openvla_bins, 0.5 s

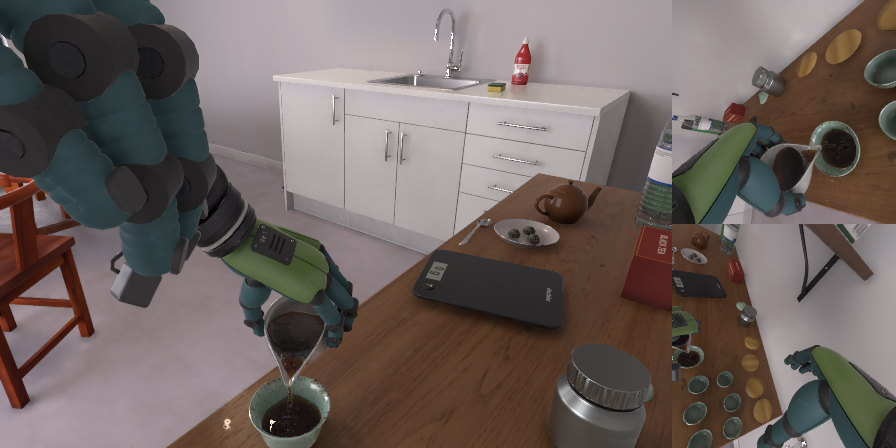R -106 -5 124, 0 91 42, 99 -5 10, 96, tips 15 -12 123, 21 106 124, 4 106 125, -13 107 122, -28 104 102. L -43 115 482, 2 73 68, -99 -9 12, 67, tips 16 -7 125, 21 -88 125, 4 -89 125, -13 -84 122, -28 -84 109. Camera 408, 0 -91 -42

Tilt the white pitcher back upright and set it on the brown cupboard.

128 128 128 128 128 128 255 128 128 128 128 128 128 128 128 128 128 128 128 128 128 128 128 126 131 68 126 133 137 127 127 127 128 128 128 128 128 128 128 128 128 128 128 128
